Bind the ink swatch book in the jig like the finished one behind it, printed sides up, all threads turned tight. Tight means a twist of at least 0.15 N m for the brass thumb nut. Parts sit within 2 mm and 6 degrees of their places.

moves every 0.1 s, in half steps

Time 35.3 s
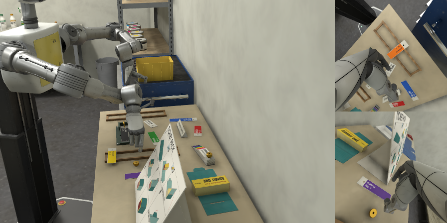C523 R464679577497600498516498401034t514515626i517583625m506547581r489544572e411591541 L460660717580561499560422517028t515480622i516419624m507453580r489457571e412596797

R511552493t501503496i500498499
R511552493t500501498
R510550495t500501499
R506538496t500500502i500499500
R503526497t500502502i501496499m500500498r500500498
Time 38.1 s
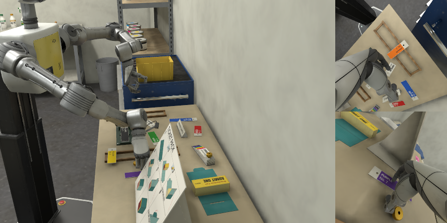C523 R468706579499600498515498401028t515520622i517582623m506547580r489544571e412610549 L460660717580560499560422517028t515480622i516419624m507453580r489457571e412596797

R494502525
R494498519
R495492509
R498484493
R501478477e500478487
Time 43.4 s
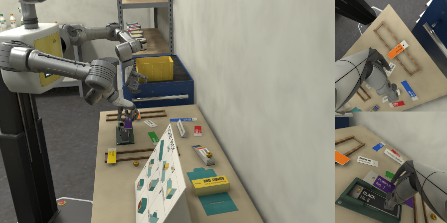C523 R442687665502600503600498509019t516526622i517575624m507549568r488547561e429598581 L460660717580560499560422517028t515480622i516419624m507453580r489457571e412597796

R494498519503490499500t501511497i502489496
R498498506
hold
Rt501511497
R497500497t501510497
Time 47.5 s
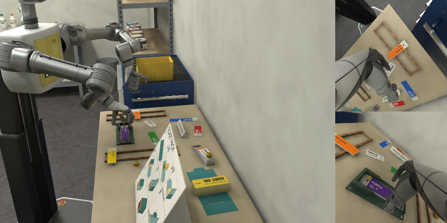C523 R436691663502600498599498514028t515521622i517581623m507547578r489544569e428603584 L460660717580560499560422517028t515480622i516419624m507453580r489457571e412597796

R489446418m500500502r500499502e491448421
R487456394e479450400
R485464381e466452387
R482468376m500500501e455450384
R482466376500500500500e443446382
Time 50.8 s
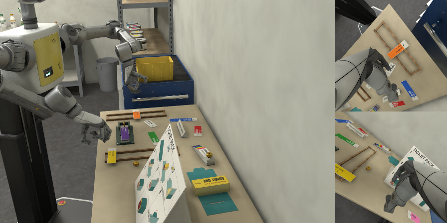C523 R424659557502600498599498514028t515520622i517582623m507547580r489543571e340561507 L460660716580560500559421517028t515480622i516419624m507453580r489457571e413593796

L498498499e520444492
Le518450489
L498498499498500499500e514452490
L497498501e515454486
Le516456484
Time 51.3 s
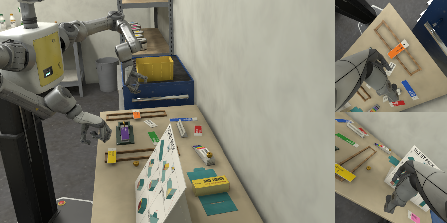C523 R424659557502600498599498514028t515520622i517582623m507547580r489543571e340561507 L460660716580560499559421517028t515480622i516419624m507453580r489457571e417580794

hold
hold
hold
L508504503501508504500
L521510501501518511500
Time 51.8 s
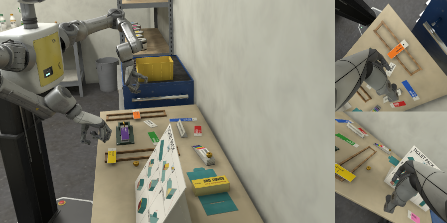C523 R424659557502600498599498514028t515520622i517582623m507547580r489543571e340561507 L461660716579562497562423515028t515480622i516419624m507453580r489457571e418577793

L540520499502534520500
L556530496504548527500e528514480
L567536495507556530500
L574538493511562531500
L577540492515564530500
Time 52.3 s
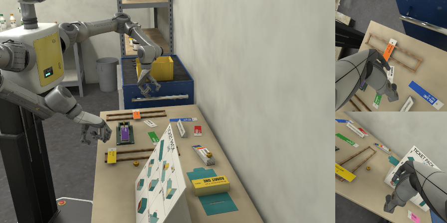C523 R424659557502600498599498514028t515520622i517582623m507547580r489543571e340561507 L476670714552580470578442478028t515480622i516419624m507453580r489457571e426582787

L575540489520564528500
L574540487523564525500
L574540487527564522500
L575540485530564518500
L573540484533562515500
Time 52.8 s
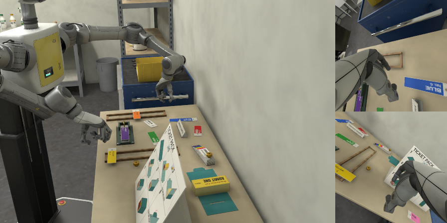C523 R424659557502600498599498514028t515520622i517582623m507547580r489543571e340561507 L495682711513595470560469427028t515480622i516419624m507453580r489457571e445592762

L573540484534562511500
L571540484535564508500
L566540484535562503500
L562536485534556501500
L546526490527542496500
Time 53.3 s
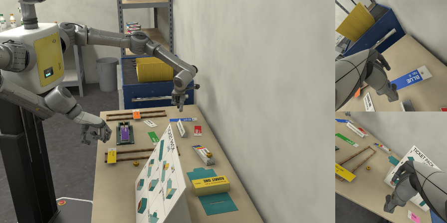C523 R424659556502600498599498514028t515520622i517582623m507547580r489543571e339561507 L512692707496600496516497401028t515480622i516419624m507453580r489457571e455599730

L527516494516528495500
L513508500508514494500
hold
hold
hold
hold
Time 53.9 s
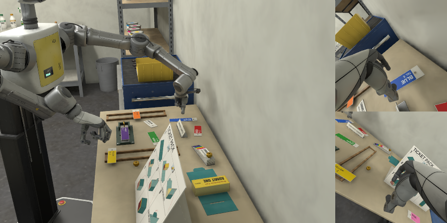C523 R424659556502600498599498514028t515520622i517582623m507547580r489543571e339561507 L515694707498600501507502400028t515480622i516419624m507453580r489457571e456601724

hold
hold
L499500504
hold
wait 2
L497508501500502500500
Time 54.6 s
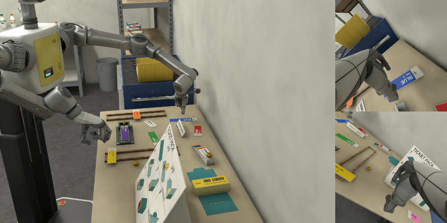C523 R424659556502600498599498514028t515520622i517582623m507547580r489543571e339561507 L515694707498600502507502400028t515480622i516419624m507453580r489457571e456601724

L500520500
L500536500
L500546500500500500500
L498544499
L498536499
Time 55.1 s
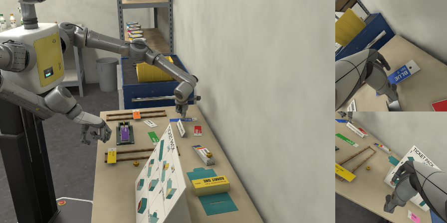C523 R424659556502600498599498514028t515520622i517582623m507547580r489543571e339561507 L515704707498600502506502400028t515480622i516419624m507453580r489457571e455609719

L499520502
L497510503
L497502503
Lt500499500
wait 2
L499502504t501497500i501504500
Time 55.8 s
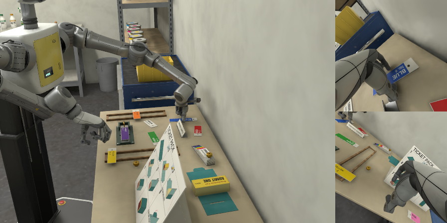C523 R424659556502600498599498514028t515520622i517582623m507547580r489543571e339561507 L515706706498600502506502400028t515480622i516419624m507453580r489457571e454611717

Lt501496500i501505500
L497504503t501496500i501505500
Lt501496500i501505500
Lt500496500i500505500
L497504501t501496500
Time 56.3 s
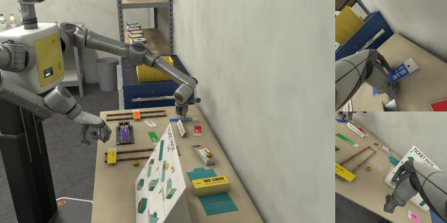C523 R424659556502600498599498514028t515520622i517582623m507547580r489543571e340561507 L515707707498600502506502400020t515475622i518425623m507453580r489457571e454611717

Lt500501500i499500500
Lt500496500i501504499m500500499r500499499
Li501505499m500500497r500499498
L497500501t500495500r500500497
L497498501t500496499m500500497r500500497
L497492501t500496499m500500497
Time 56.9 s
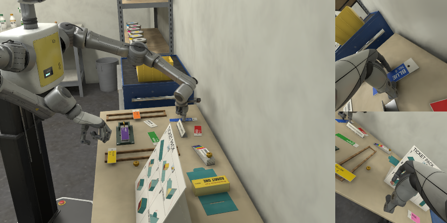C523 R424659556502600498599498514028t515520622i517582623m507547580r489543571e340561507 L516706707498600502506502400019t516475622i518426623m507453577r489456568e454611717

L497476503
L495458503t500494499i500506498r500499499
L484440497500494500500
L470432488500486500500t500492499i501508498m500500498r500499498
L446436478500472500500t500492498i501508497m500499497r500500498
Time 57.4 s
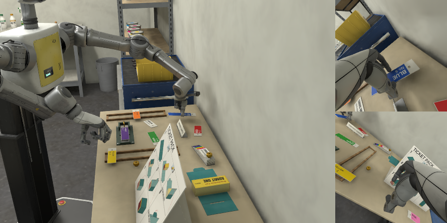C523 R424659556502600498599498514028t515520622i517582623m507547580r489543571e339561507 L513696705499600502510502401019t516475622i517426624m507453574r489455566e456602723

L425446466500458500500t501491498i502509497r500500497
L405462456500446500500t501489497i502510496m500499498
L393476449500438500500t501489497i502511496m500500498r500499498
L383488446500434500500t501488497i502512496m500500498r500499498
L381496447499432502500t501487497m500500498
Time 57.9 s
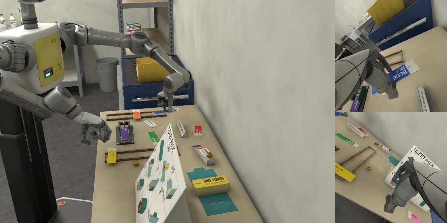C523 R424659556502600499599498514028t515520622i517582623m507547580r489543571e339561507 L489687694501600502554501416019t516474622i518426624m507452570r489454562e456600729

L381500447501432503500t501487497m500499498r500499498
L381500445501434503500t501488497
L382500444499434502500t501489497m500500499e488534523
L381500445499434502500t501489497i501511496
L381500447501432503500t501490497
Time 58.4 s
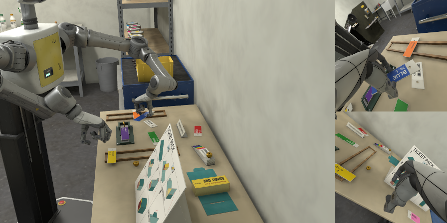C523 R424659556502600499599498514028t515520622i517582623m507547580r489543571e339561507 L462687681500600503589501455019t516474623i519426624m507451568r489453560e453608736

L383498446499432502500t501490497
L393498449499438502500t501490497
L407498456499446502500t501490497
L430500468499460504500t501490498
L454500480499474504500
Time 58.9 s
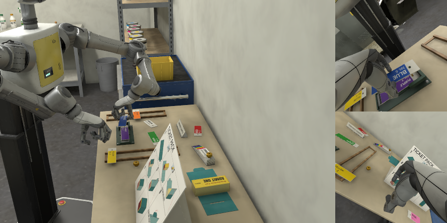C523 R424659556502600498599498514028t515520622i517582623m507547580r489543571e339561507 L434687667499600504600501509019t516474622i518426624m507452568r489453560e448615743

L478500490497488501500
hold
L497498501497498501500
L497498503
L497500503t501490497i501509496
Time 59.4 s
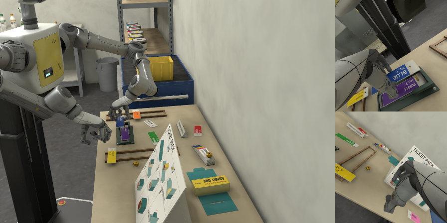C523 R424659556502600498599498514028t515520622i517582623m507547580r489543571e339561507 L432687666498600503599502515019t516474623i518426624m507452568r489453560e448616744

L503506503t501490497
L509512503502498501500i501509497
L514518503t501490497i501510496
L518524502502496501500t501489497i501511496
L516524503503496499500t501489497
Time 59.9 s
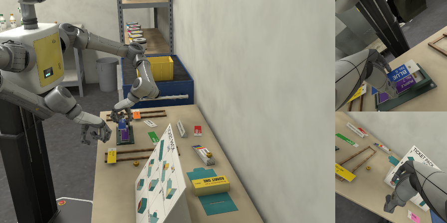C523 R424659556502600498599498514028t515520622i517582623m507547580r489543571e339561507 L434691666497600504599502516019t516474622i518426624m507452568r489453560e447618743

L511520504503498499500t501489497
L503514503t501489497
L499510502
L499506502
L499504502
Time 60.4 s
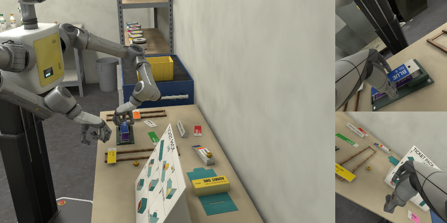C523 R424659556502600498599498514028t515520622i517582623m507547580r489543571e339561507 L436695666497600505598502517019t516474622i517426624m507452568r489453560e447620742

hold
hold
hold
L497496503498502499500
L497494503496502499500
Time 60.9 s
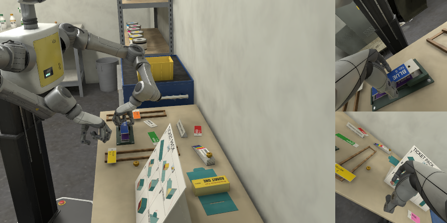C523 R424659556502600498599498514028t515520622i517582623m507547580r489543571e339561507 L436695666497600505599502517019t516474622i517426624m507452568r489453560e447620742

L497494503494502500500
L497494503492504499500
L499498504
L499502502
L499504502
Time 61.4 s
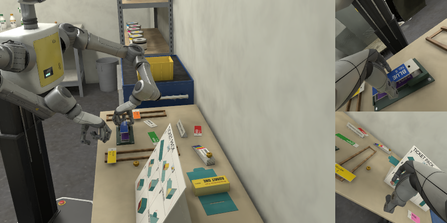C523 R424659556502600498599498514028t515520622i517582623m507547580r489543571e339561507 L436694666498600501599502515019t516474622i517426624m507452568r489453560e446620744

hold
L497502501
hold
hold
L499498504
L499498502498500499500
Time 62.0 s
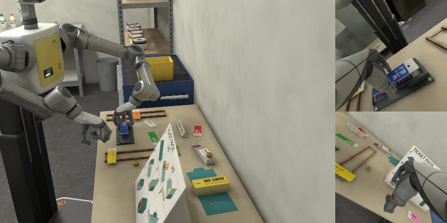C523 R424659556502600498599498514028t515520622i517582623m507547580r489543571e339561507 L436695666498600501599502514019t516474622i517426624m507452568r489453560e446620743

L499496502
L499494502496500499500
L499494502494500498500
L500494500494500500500t501489497
L500498500496500501500t501489497
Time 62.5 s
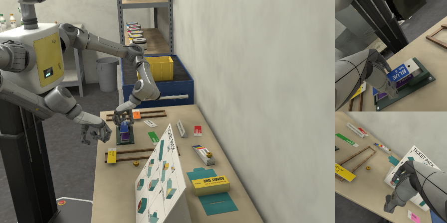C523 R424659556502600498599498514028t515520622i517582623m507547580r489543571e339561507 L436694666499600498599502514019t516474622i517426624m507452568r489453560e446620745

L499502502t501489497
L499504502t501489497
L499504502t501489497
Lt501489497
Lt501489497
